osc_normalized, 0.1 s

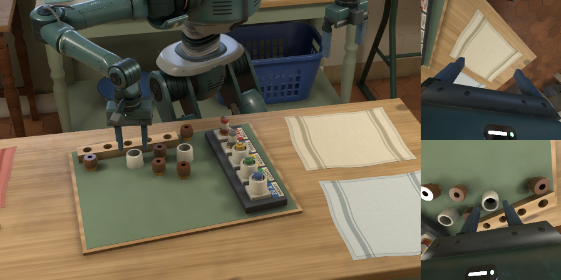R 298 -478 892, -1 0 -100, -58 -81 0, 51. L 475 75 1072, 0 0 -100, 0 100 0, 110. Base. Camera 1544 -1116 1849, -67 48 -56, 59 81 -2

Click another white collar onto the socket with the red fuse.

[-0.002, 0.002, -0.025, -0.005, -0.005, 0.000, 0.08, 0.000, 0.000, 0.000, 0.000, 0.000, 0.000, -1.00, 0.000, 0.000, 0.000]
